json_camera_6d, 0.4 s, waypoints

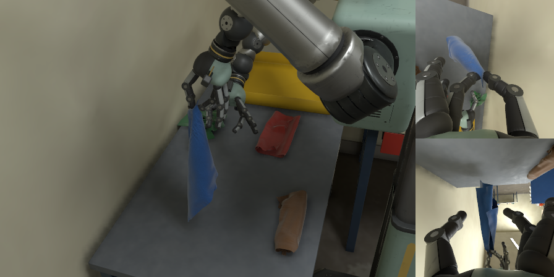R 46 -41 1370, -28 89 -36, 93 17 -31, 69, tips 0 -44 145, 23 102 129, 0 43 147, -23 102 129. L -33 -86 1090, -41 72 55, -87 -50 0, 0, tips 0 5 144, 23 -78 145, 0 -7 148, -23 -78 145. Base. Camera 998, -7 -79 -61
{"right": {"position": [0.046, -0.041, 1.370], "rotation": [0.215, 0.424, 0.880, 0.935, 0.173, -0.311], "gripper": 0.069, "thumb": [0.000, -0.044, 0.145], "index": [0.023, 0.102, 0.129], "middle": [0.000, 0.043, 0.147], "ring": [-0.023, 0.102, 0.129]}, "left": {"position": [-0.033, -0.086, 1.090], "rotation": [-0.276, 0.481, -0.832, -0.868, -0.497, 0.001], "gripper": 0.000, "thumb": [0.000, 0.005, 0.144], "index": [0.023, -0.078, 0.145], "middle": [0.000, -0.007, 0.148], "ring": [-0.023, -0.078, 0.145]}, "base": [0.000, 0.000, 0.000]}

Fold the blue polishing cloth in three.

{"right": {"position": [0.045, -0.040, 1.370], "rotation": [0.216, 0.422, 0.880, 0.935, 0.172, -0.312], "gripper": 0.070, "thumb": [0.000, -0.045, 0.145], "index": [0.023, 0.102, 0.129], "middle": [0.000, 0.043, 0.147], "ring": [-0.023, 0.103, 0.129]}, "left": {"position": [-0.033, -0.066, 1.104], "rotation": [-0.280, 0.474, -0.835, -0.864, -0.504, 0.004], "gripper": 0.000, "thumb": [0.000, -0.013, 0.134], "index": [0.023, -0.078, 0.145], "middle": [0.000, 0.026, 0.129], "ring": [-0.023, -0.078, 0.145]}, "base": [0.000, 0.000, 0.000]}
